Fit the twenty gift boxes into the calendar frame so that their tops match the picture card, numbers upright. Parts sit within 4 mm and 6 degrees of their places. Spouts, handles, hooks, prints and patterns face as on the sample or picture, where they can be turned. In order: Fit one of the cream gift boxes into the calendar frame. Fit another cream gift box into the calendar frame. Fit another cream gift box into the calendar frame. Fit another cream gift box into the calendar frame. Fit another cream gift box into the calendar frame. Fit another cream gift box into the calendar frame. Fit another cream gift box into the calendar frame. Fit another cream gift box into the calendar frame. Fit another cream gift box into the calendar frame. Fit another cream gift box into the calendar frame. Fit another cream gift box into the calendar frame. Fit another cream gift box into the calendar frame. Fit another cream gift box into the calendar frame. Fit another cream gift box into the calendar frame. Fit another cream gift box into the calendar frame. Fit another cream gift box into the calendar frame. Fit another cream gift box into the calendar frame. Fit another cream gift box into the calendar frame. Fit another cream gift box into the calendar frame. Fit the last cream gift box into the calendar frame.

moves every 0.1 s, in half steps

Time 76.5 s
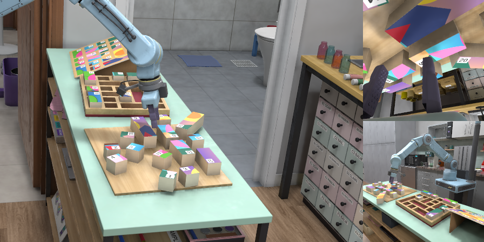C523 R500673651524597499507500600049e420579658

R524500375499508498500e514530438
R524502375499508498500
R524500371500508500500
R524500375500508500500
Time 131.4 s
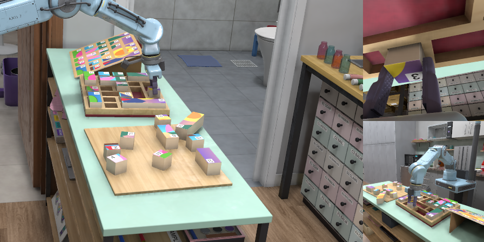C523 R494684748514599503479500598038e420605710

R500510500
R500508500500500500510
hold
hold
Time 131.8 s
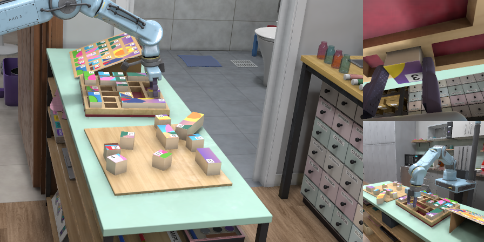C523 R494685748514599503479500598048e420606710

hold
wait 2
R500492500
R500482500
R499462498498498501500
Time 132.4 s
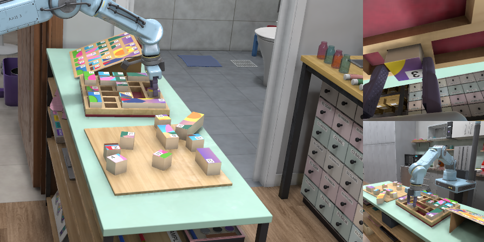C523 R494684748514599503479500598048e420605710

R499446489499492503500
R499448470498480505500
R497466448496466511500
R498484423494452514500
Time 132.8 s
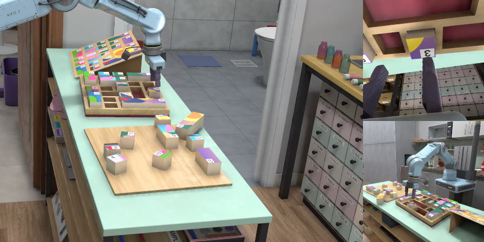C523 R494674742509600503465500594048e420599705

R498494401493442517500
R502498386489438519500
R507502381486438516500
R514502373485436514500
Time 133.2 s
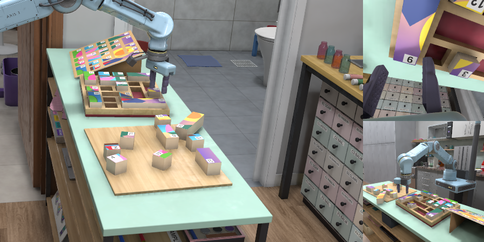C523 R495673718497600496428501569048e424596692

R520500368484436512500
R530500365483436511500
R538498364481436507500
R547500364480436505500
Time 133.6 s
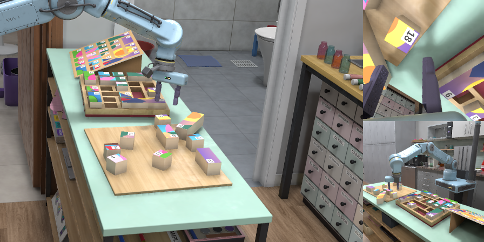C523 R501673689495598480404501527048e428598680

R554498369479436503500
R564500371478436500500
R568500380480440496500
R566504399483446497500
